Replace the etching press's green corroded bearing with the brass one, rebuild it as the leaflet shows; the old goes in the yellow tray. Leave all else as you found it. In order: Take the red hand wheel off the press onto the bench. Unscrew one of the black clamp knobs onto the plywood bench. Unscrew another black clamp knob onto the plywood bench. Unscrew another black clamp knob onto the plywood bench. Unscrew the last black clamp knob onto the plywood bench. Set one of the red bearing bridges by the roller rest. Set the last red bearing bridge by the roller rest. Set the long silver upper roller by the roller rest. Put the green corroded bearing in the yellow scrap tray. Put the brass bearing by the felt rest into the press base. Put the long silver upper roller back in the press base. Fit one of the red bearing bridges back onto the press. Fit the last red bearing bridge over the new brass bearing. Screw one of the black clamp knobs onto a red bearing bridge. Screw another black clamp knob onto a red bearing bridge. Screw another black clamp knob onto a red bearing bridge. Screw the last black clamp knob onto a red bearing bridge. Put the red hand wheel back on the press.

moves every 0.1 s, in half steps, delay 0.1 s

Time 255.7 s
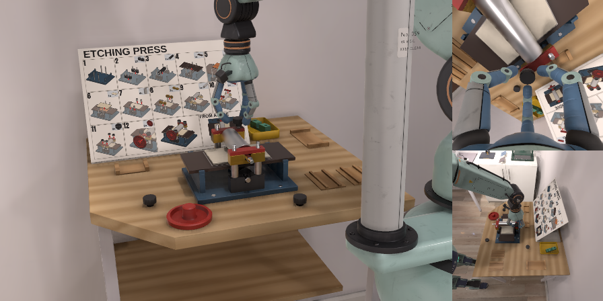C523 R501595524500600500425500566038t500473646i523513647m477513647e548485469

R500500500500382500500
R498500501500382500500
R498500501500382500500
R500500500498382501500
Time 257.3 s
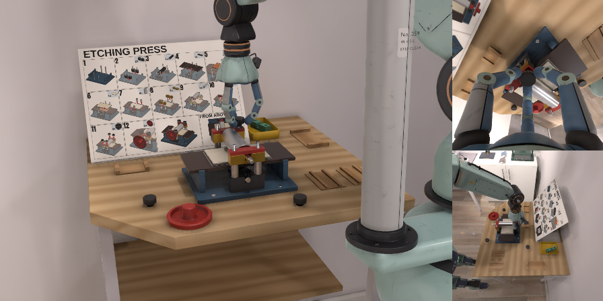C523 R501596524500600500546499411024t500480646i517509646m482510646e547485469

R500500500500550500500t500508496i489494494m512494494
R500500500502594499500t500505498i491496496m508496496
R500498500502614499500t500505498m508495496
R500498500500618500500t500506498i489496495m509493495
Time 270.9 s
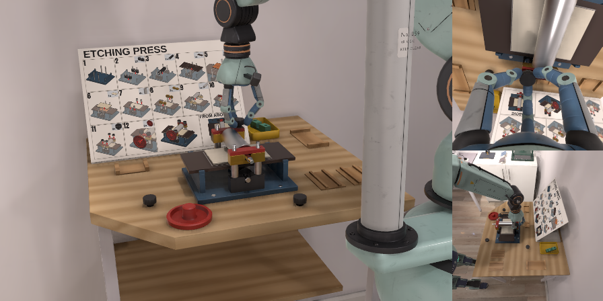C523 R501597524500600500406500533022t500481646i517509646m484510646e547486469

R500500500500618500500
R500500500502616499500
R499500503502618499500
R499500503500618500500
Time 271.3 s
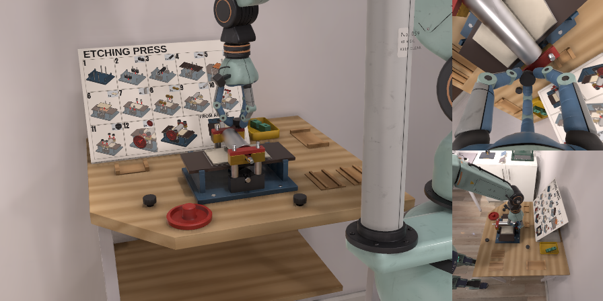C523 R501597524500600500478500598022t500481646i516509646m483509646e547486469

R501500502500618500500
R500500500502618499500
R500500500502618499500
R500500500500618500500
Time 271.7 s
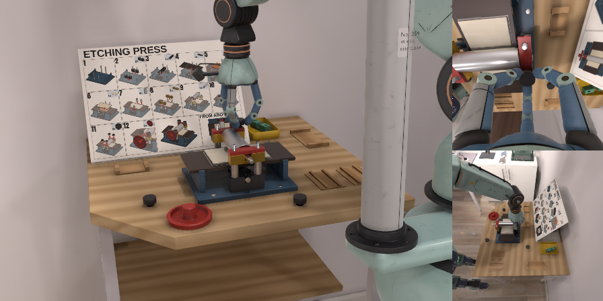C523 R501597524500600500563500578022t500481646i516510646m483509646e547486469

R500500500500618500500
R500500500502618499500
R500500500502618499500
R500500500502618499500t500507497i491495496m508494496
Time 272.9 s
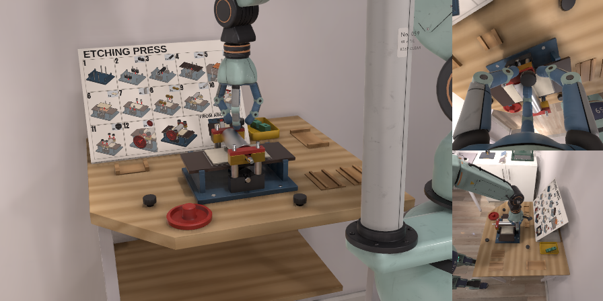C523 R501597524500600500584500446037t500474647i523514646m477513646e547486469

R500492500500406500500t500499500
R498494501500386500500
R500498500500382500500
R500500500500382500500
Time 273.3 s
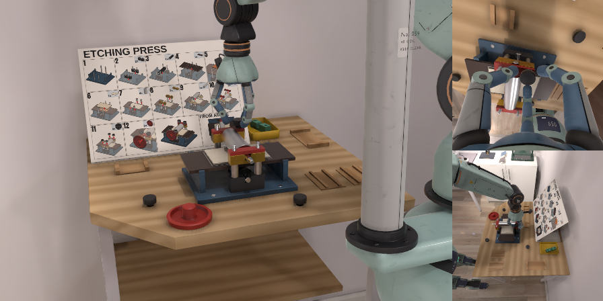C523 R501596524500600500596500528038t500473647i523514646m476513646e547485469

R500500500498384501500
R500500500498382501500
R501500502500382500500
R501500502500382500500
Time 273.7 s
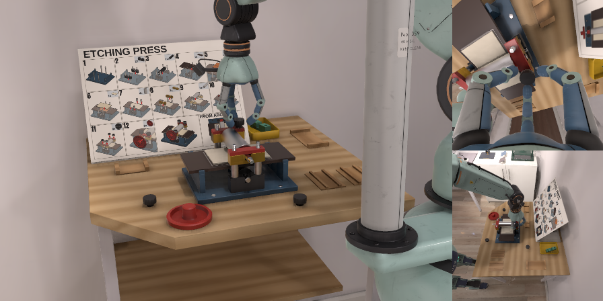C523 R501596524500600500538500593038t500473647i523514646m476513646e547485469

R500500500498382501500
R500500500498384501500
R500500500500382500500
R500500500500380500500
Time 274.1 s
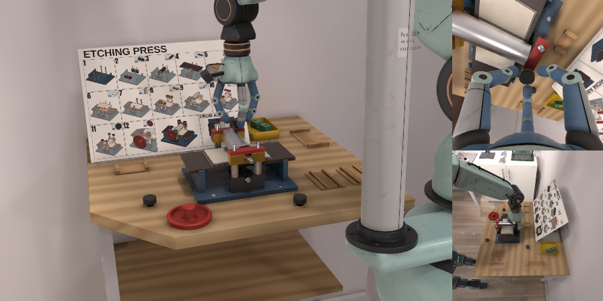C523 R501596524500600500461500592038t500473647i523514646m476513646e547485469

R500500500498382501500
R500500500498382501500
R500500500500384500500
R500500500500384500500
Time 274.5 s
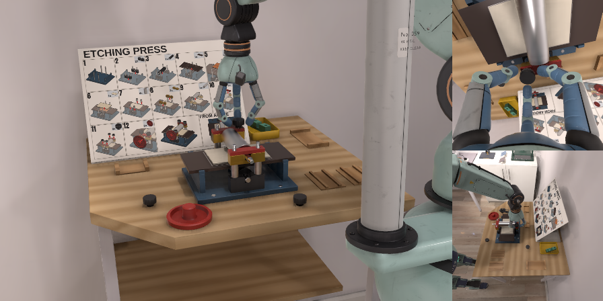C523 R501596524500600500404500527038t500473647i523514646m476513646e547485469

R500500500500382500500
R500500500500382500500
R500500500500382500500
R500500500498384501500
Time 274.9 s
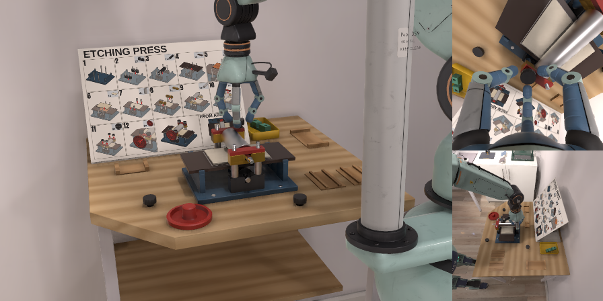C523 R501596524500600500419500441038t500473647i523514646m476513646e547485469

R500500500498384501500
R500502500500382500500
R500504500500382500500t500505500i496498500m504498500
R500506500500382500500
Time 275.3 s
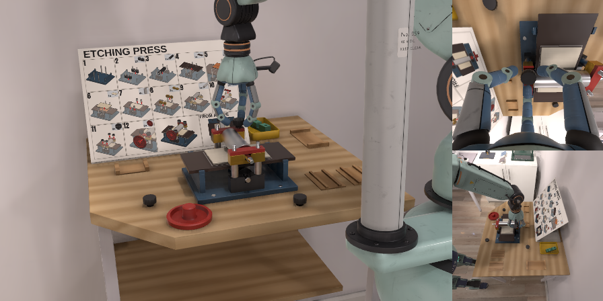C523 R501597524500600500496500400036t500474647i523513646m477513646e547486469

R500504500500392500500t500505500i496497500m504498500
R500502500500432500500t500505500i496497500m504498500
R500502500500476500500t500501500i498499500m502499500
Rt500506498i494496497m507496497
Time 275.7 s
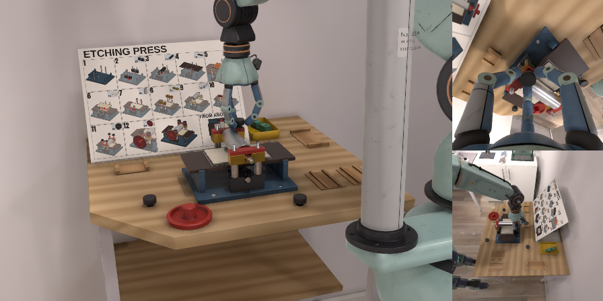C523 R501597524501600500547500412026t500480647i518511647m481511647e547486469

Rt500511495i486492493m514492493
R500500500500510500500t500514494i483490491m517490491
R500498500500550500500t500512494
R499498498500592500500i484492492
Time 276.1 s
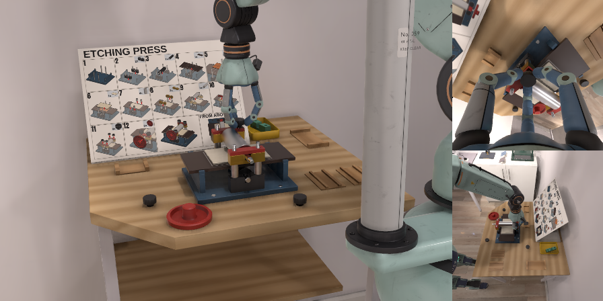C523 R501597524501600500523500403021t500482646i517508646m483510646e547486469

R500498500500612500500t500512494i483492491m516490491
R500498500500616500500t500514493i480492489m518489489
R500498500502614499500t500516491i478491487m520487487
R498498501502614499500t500517491i476490486m521486486
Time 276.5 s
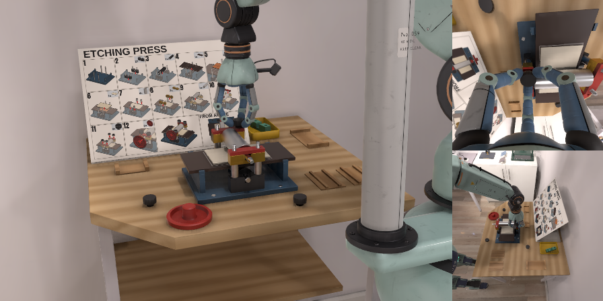C523 R501598524500600500448500414021t500483646i517508646m484510646e547486469

R497498499500614500500
R498498501500616500500m520486487
R498498501502616499500
R498498501502616499500
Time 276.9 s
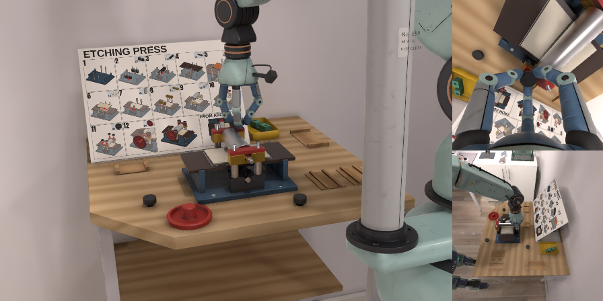C523 R501598524501600500401501486021t500483646i517508645m484510645e547486469

R496498502500614500500i476492487
R496498502500616500500
R498498501502616499500i474496486m518484487
R498498501502608499500i472499486m516481487
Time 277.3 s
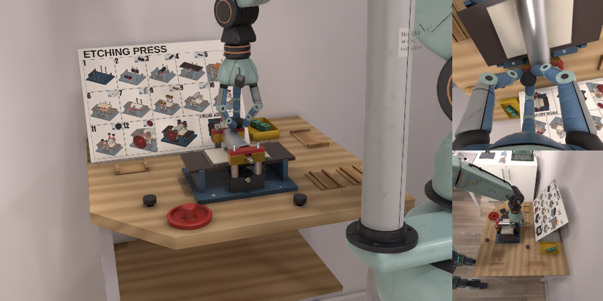C523 R501598524501600500432501574022t500483646i520502645m488515645e547486469

R496498502501570502500i471501486m514478487
Ri470503486m511474487
Ri473504488m511472487
hold
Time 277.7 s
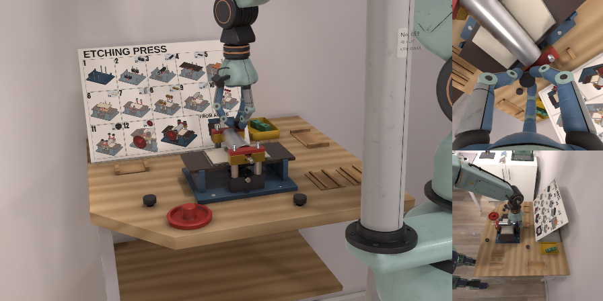C523 R500598523500600500448500586020t500482646i516504644m488516645e547486469

Rt500514493i482500492m511479490
Rt500505498i494500498m504494498
Rt500499500i501500500m499501500
Rt500497500i502502500m497502500
Rt500496500i503503500m495502500
Rt500494500i505507501m492500501
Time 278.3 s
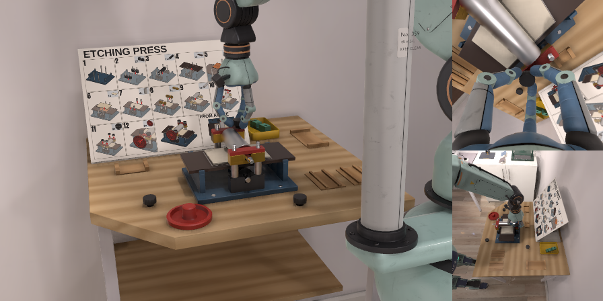C523 R500597524500600500449500586026t500478646i519504645m487518645e547486469

Rt500494500i505508501m492497501
Rt500497500i503507501
Ri501504501m496497501
hold
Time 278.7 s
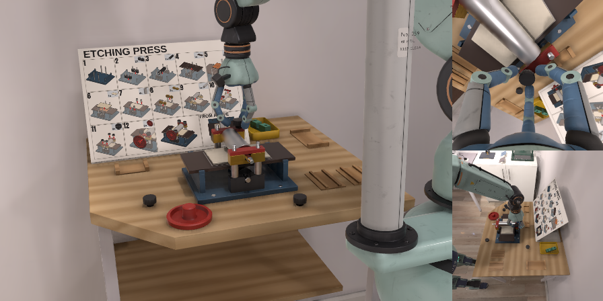C523 R501597524500600500449500586037t500473646i524512646m479515646e547486469

hold
R500488500
R503476501500496500500
R511470510500478500500
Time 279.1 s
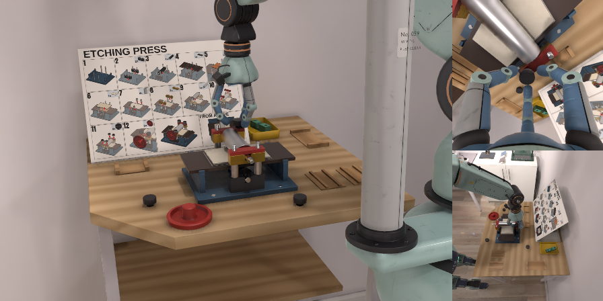C523 R501595524500600500448500585038t500473646i524513646m477514647e548485468

R523472525500454500500
R542486547500434500500
R557504564500426500500
R563522568500426500500
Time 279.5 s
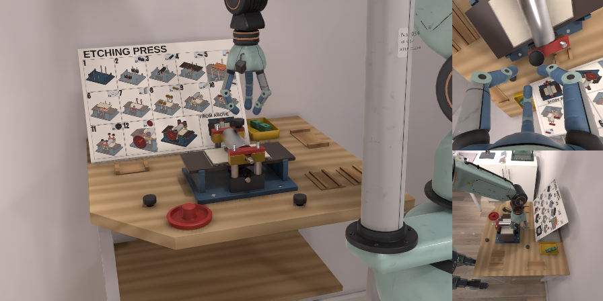C523 R509592534500600500416500554038t500473646i524513646m477514647e552485472

R562536566500428500500
R555554560500432500500
R546566551502438499500
R533574538502448499500
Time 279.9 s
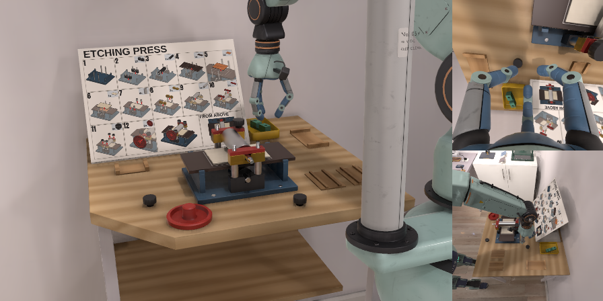C523 R523605548500600500400500500038t500473646i524513646m477514647e555493482

R522572523502460499500
R512556512502474499500
R504534505500486500500
R500516500500494500500
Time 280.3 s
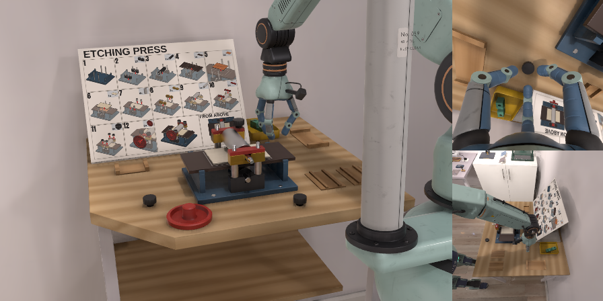C523 R525615550500600499401500483038t500473646i524513646m477514647e555501487

hold
R500500500
hold
hold
R500508500
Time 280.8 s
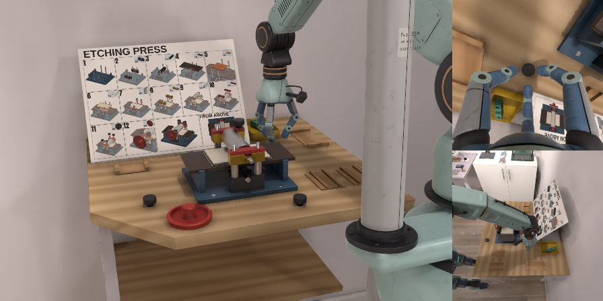C523 R525616550500600500402500482038t500473646i524513646m477514647e555501488

R499516498
R499524498
R497528499501498502500
R497526499
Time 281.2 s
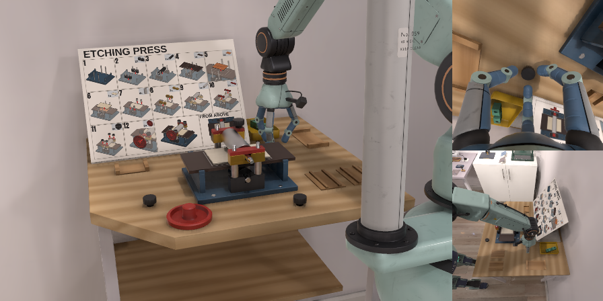C523 R525621550500600500402500482038t500473646i524513646m477514647e554504489

R500518500
hold
hold
R500500500t500504500i496498500m504497500
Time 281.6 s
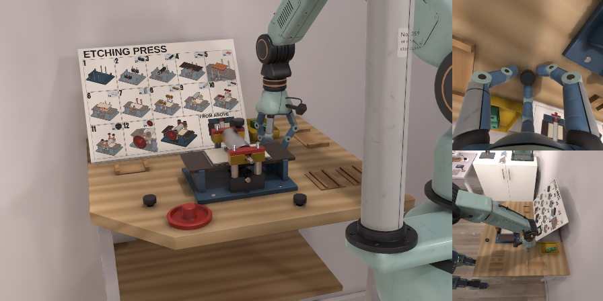C523 R525623550499600500402499481038t500473646i524513646m477514647e554505490

hold
Rt500504500i496498500m505497500
Rt500504500i496498500m504497500
Rt500501500i499500500m502499499
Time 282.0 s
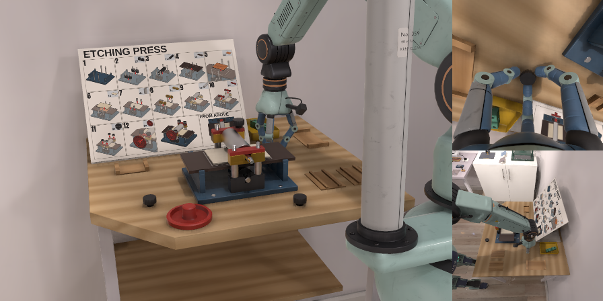C523 R525623550499600500402499481027t500478646i519510647m482510647e554505490

Rt500504499i494497498m506497498
Rt500507497i490494495m510494495
Rt500511495i486492493m514492493
Rt500510496i487493494
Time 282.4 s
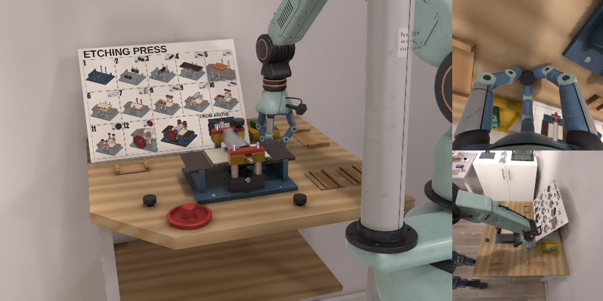C523 R525623550499600500402499481022t500480646i517509646m484509646e554505490

hold
hold
R499488498502494499500i488494494
R496470495502482499500
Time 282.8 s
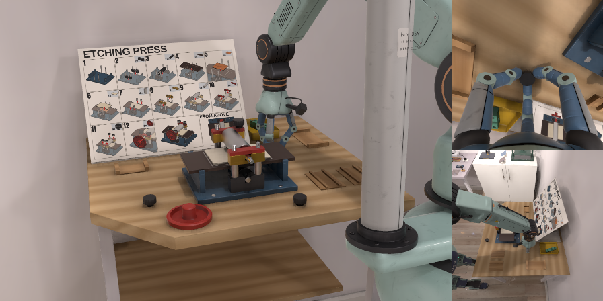C523 R525622550500600501402500480022t500480646i517509646m484509646e554504489

R482448486500458500500
R468432475498436501500
R457422465500428500500
R449420458499424498500
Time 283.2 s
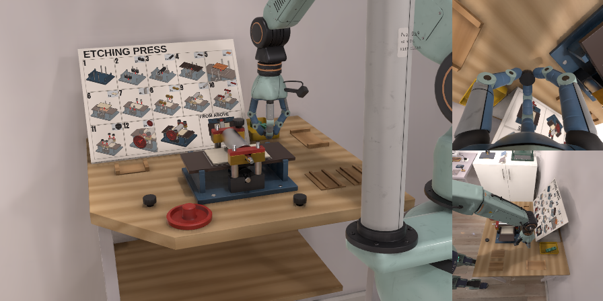C523 R517606544500600501424500435022t500480646i517509646m484509646e553495482

R443424454499424498500
R440428451500424500500
R436434448498422501500
R433440445497418499500
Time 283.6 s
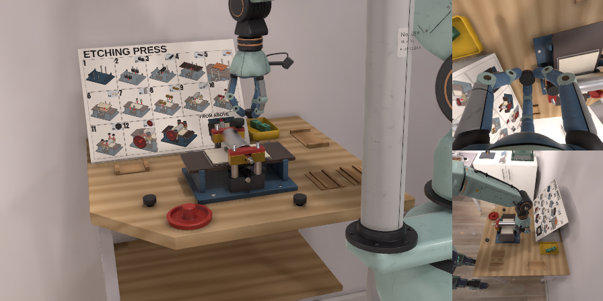C523 R503590532500600501474501403022t500480646i517509646m484509646e550487472

R430454445500412500500
R433472445500408500500
R447500458498418501500
R465524472498434501500
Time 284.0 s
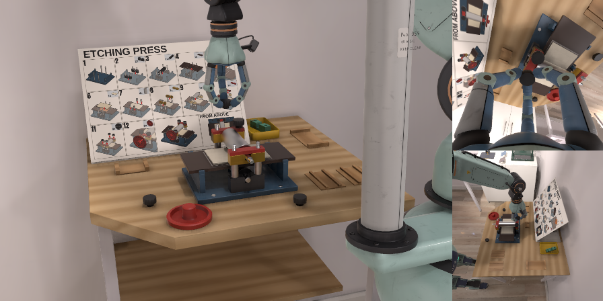C523 R490587522500600501537501407022t500480646i517509646m484509646e545485466

R480534485498454501500
R490530493500470500500
R499518498500486500500
hold
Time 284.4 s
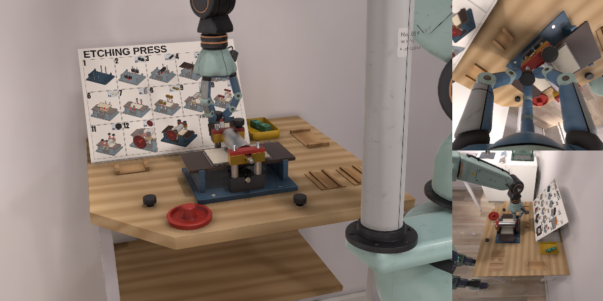C523 R488592520500600500555500416022t500480646i517509646m484509646e542487467

R500500500
hold
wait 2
R501504502
R501510502
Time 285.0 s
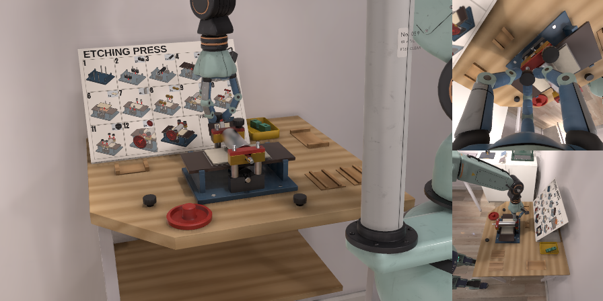C523 R488592520500600500554500416022t500480646i517509646m484509646e542487467

R500514500
R500514500
R502514499
R502512499
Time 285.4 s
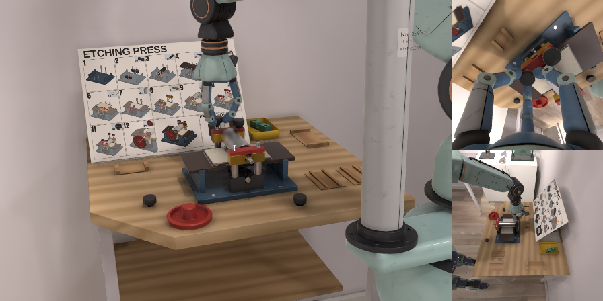C523 R488595521500600500554500416022t500481646i517509646m484509646e541488468

hold
hold
R500502500500550500500
R500502500500600500500
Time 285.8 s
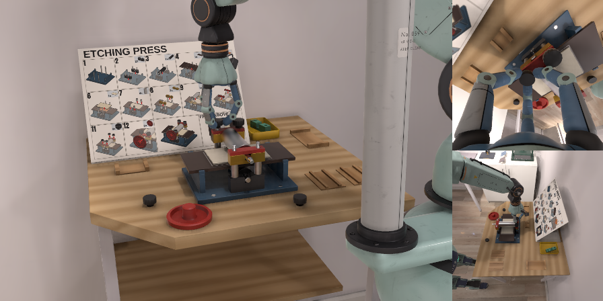C523 R488596520500600500550500413022t500481646i517509645m484509646e541488468

R501502502500616500500
R501502502500618500500
R501502502500618500500
R501502502500618500500
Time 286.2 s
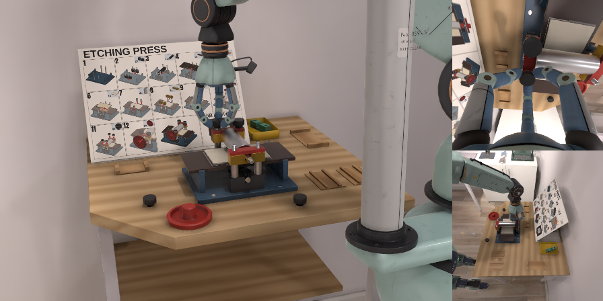C523 R488596520500600500455500411022t500481646i517509645m484510646e541488468

R501502502500620500500
R500502500500618500500
R500502500500618500500
R501502502500620500500t500508496m512491493
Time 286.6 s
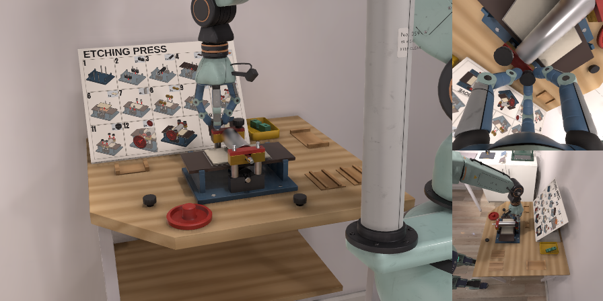C523 R488596520500600501402500480022t500481646i517509646m484510646e541488468

R501502502500618500500
R501502502500618500500
R502502499500618500500
R502500499500620500500
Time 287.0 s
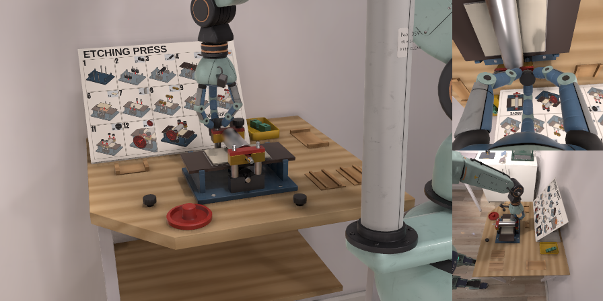C523 R488596521500600501423499564022t500481645i517509646m485510646e541489468

R502500499500618500500
R500502500500616500500
R500500500500618500500
R502500499500618500500
